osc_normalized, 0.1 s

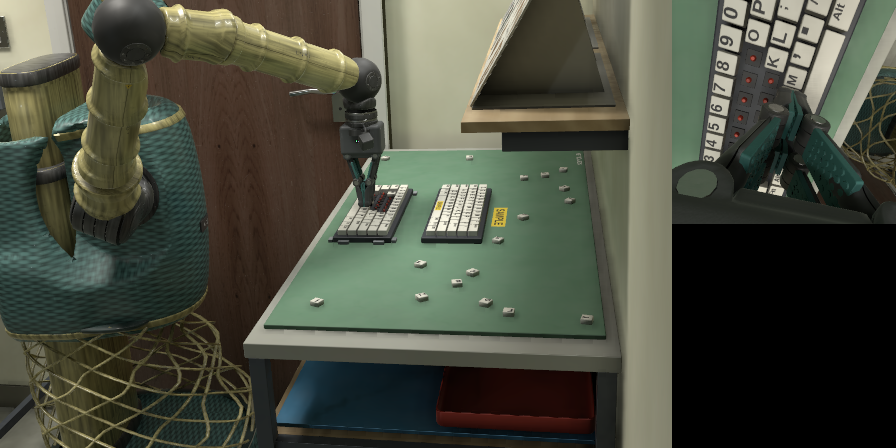R 600 -197 47, 0 -5 -100, -100 9 -1, 0. Base. Camera 805 -1935 600, -15 93 -33, 99 13 -7

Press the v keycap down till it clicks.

[-0.001, 0.021, 0.083, 0.002, 0.003, 0.007, 0.57, 0.000, 0.000, 0.000]
